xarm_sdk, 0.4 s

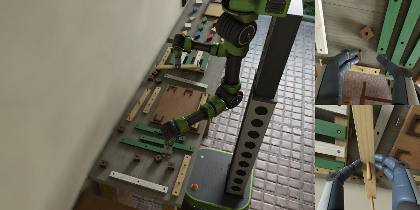R 416 -286 956, -1 1 -100, -29 96 1, 25, tips 0 -20 144, 12 22 146, -12 22 146. L 291 390 932, 6 6 -100, 3 -100 -6, 42, tips 0 30 146, 12 -29 146, -12 -28 146. Base. Camera 62 1356 2231, 20 -68 -70, -96 -29 0
right.set_servo_cartesian([415.5, -285.6, 955.9, 179.3, -0.7, -163.1])
right.set_gripper_position(170)
right.move_thumb(0.0, -20.0, 143.7)
right.move_index(11.5, 22.4, 145.9)
right.move_middle(-11.5, 22.4, 145.8)
left.set_servo_cartesian([291.2, 390.5, 932.3, -176.7, -3.6, 1.7])
left.set_gripper_position(282)
left.move_thumb(0.0, 30.3, 145.6)
left.move_index(11.5, -28.9, 146.4)
left.move_middle(-11.5, -28.4, 146.1)
base.move(0.0, 0.0, 0.0)

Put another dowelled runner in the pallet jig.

right.set_servo_cartesian([438.5, -152.2, 955.6, 178.2, -0.1, -130.2])
right.set_gripper_position(69)
right.move_thumb(0.0, 9.6, 128.2)
right.move_index(11.5, -5.5, 134.8)
right.move_middle(-11.5, -4.3, 135.1)
left.set_servo_cartesian([262.0, 428.1, 931.7, -176.1, -3.8, 10.8])
left.set_gripper_position(283)
left.move_thumb(0.0, 30.2, 145.6)
left.move_index(11.5, -28.6, 146.4)
left.move_middle(-11.5, -27.7, 146.0)
base.move(0.1, 0.0, 0.0)
